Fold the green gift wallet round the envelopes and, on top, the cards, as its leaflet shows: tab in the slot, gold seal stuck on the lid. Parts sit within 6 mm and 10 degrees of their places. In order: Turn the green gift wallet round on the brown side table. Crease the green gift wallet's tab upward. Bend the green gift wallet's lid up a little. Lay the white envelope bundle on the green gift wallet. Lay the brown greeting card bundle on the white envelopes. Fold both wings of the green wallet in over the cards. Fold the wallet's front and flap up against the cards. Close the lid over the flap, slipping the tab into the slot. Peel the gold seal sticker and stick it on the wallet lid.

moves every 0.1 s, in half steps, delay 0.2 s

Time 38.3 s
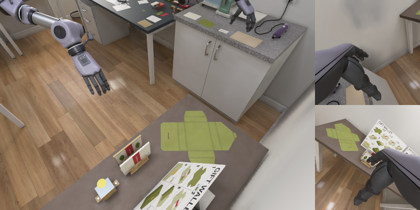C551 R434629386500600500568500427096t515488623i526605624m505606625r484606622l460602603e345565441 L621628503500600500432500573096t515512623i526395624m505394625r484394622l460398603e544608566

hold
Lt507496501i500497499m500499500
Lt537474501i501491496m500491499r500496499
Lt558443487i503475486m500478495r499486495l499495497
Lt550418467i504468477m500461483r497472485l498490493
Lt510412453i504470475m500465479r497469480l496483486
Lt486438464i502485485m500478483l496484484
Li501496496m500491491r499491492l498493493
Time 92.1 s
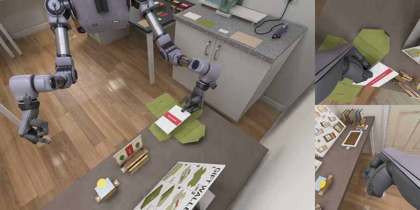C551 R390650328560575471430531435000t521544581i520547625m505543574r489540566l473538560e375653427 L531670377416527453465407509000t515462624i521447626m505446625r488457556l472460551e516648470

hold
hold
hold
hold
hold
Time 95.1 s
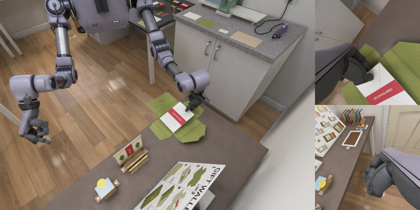C551 R390650328560575471430531435000t521544581i520547625m505543574r489540566l473538560e375653427 L539677388455588487429456445017t515470624i522439627m505437626r488458559l473461554e500630449

Li500501500l500500503
Lt500499501r500500502
Li500502500
hold
hold
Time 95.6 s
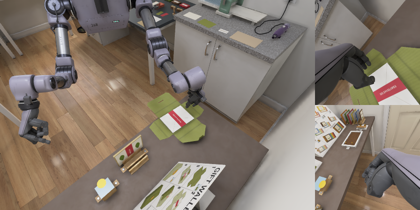C551 R390650328560575471430531435000t521544581i520547625m505543574r489540566l473538560e375653427 L539671388464593494425467442030t515476624i523430625m505432625r489460565l473462559e498626447

L480502471482518506500
L459502442462536514500
L446500429453544517500
L444496429451544516500
L441492432450544514500
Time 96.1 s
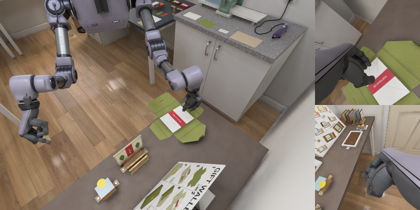C551 R390650328560575471430531435000t521544581i520547625m505543574r489540566l473538560e375653427 L532672378454587484419451468029t515475625i522431625m505432625r489460566l473462559e495632449

L436490435446542513500
L433492439443540510500
L433492442441536508500
L433492451440532505500
L434492457438530503500
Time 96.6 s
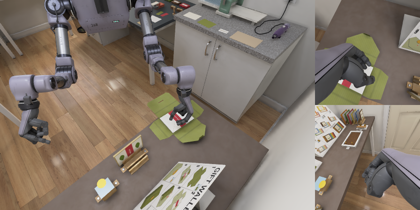C551 R390650328560575471430531435000t521544581i520547625m505543574r489540566l473538560e375653427 L516669362438572468422441519029t515475625i522431625m505432625r489460566l473462559e491641453

L438494464436526501500
L442492473434520500500
L447492482433514500500
L453494492433508500500
L459496499435502498500
